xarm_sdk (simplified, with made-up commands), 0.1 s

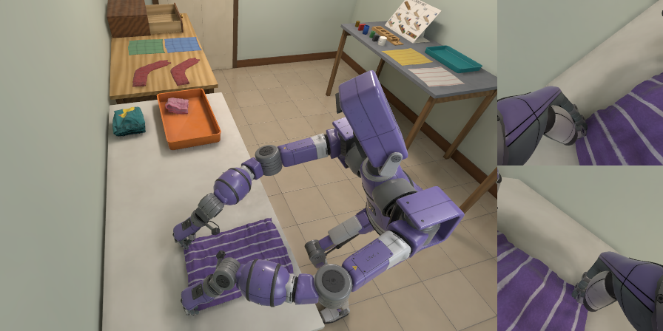R 733 -91 15, 0 0 -100, 100 1 0, 0, tips 13 48 122, 22 48 125, 2 48 125, -13 47 122. L 735 127 15, 0 0 -100, -100 0 0, 0, tips 16 -47 122, 22 -53 125, 6 -47 125, -13 -47 122. Base. Camera 717 506 1034, -23 -66 -71, -96 28 5
right.set_servo_cartesian([732.6, -91.0, 15.0, -179.7, 0.0, 90.4])
right.set_gripper_position(0)
right.move_thumb(12.8, 48.1, 121.6)
right.move_index(22.0, 48.5, 125.0)
right.move_middle(2.3, 47.6, 124.5)
right.move_ring(-12.6, 47.3, 121.9)
left.set_servo_cartesian([734.5, 126.8, 15.3, -180.0, 0.2, -89.9])
left.set_gripper_position(0)
left.move_thumb(15.7, -47.0, 122.5)
left.move_index(21.8, -52.6, 125.5)
left.move_middle(6.1, -47.1, 124.8)
left.move_ring(-12.5, -47.1, 121.6)
base.move(0.0, 0.0, 0.0)

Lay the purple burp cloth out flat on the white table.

right.set_servo_cartesian([739.9, -90.9, 14.0, -179.6, 0.1, 90.4])
right.set_gripper_position(5)
right.move_thumb(18.5, 73.1, 107.4)
right.move_index(19.0, 31.0, 115.5)
right.move_middle(5.4, 39.6, 120.0)
left.set_servo_cartesian([741.8, 126.9, 13.3, -179.9, 0.3, -89.8])
left.move_thumb(19.0, -73.7, 107.5)
left.move_index(19.5, -34.4, 116.3)
left.move_middle(4.9, -37.9, 119.6)
left.move_ring(-12.5, -47.0, 121.6)
base.move(-0.3, 0.0, 0.0)
